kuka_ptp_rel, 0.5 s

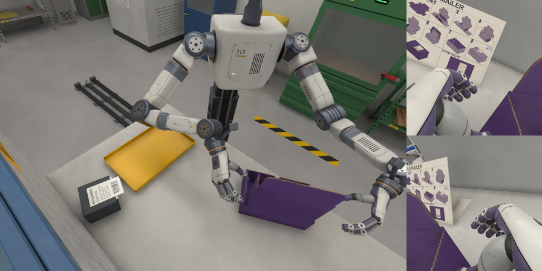R joints 33 41 -40 118 17 -59 107, 606 -121 1070, 44 70 -57, 85 -53 1, 66, tips 15 6 125, 21 87 125, 4 87 125, -13 87 122, -27 89 109. L joints 53 20 -14 53 79 -72 4, 721 169 1069, -17 -80 -57, -98 21 0, 65, tips 15 -7 124, 21 -87 125, 4 -87 125, -13 -87 122, -27 -89 109. Torso joints 783. Base. Camera 889 -336 1663, -65 15 -74, 14 99 8

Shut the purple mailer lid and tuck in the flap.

R: PTP_REL {A1 -0.79, A2 1.54, A3 0.78, A4 0.53, A5 0.89, A6 0.95, A7 -0.13}
R: GRIP(57.9)
R: SET_thumb({thumb_x 0.1, thumb_y 2.6, thumb_z 0.0})
R: SET_index({index_x -0.1, index_y -5.0, index_z 0.0})
R: SET_middle({middle_x -0.1, middle_y -5.1, middle_z 0.0})
R: SET_ring({ring_x -0.1, ring_y -5.3, ring_z 0.4})
R: SET_little({little_x 0.1, little_y -3.4, little_z 0.3})
L: PTP_REL {A1 0.24, A2 0.23, A3 0.02, A4 0.63, A5 -0.09, A6 -0.39, A7 0.73}
L: GRIP(51.8)
L: SET_thumb({thumb_x 0.1, thumb_y -8.6, thumb_z 0.0})
L: SET_index({index_x 0.3, index_y 8.8, index_z 0.6})
L: SET_middle({middle_x 0.0, middle_y 9.5, middle_z 0.4})
L: SET_ring({ring_x 0.0, ring_y 9.2, ring_z 0.0})
L: SET_little({little_x -0.3, little_y 6.3, little_z -0.2})
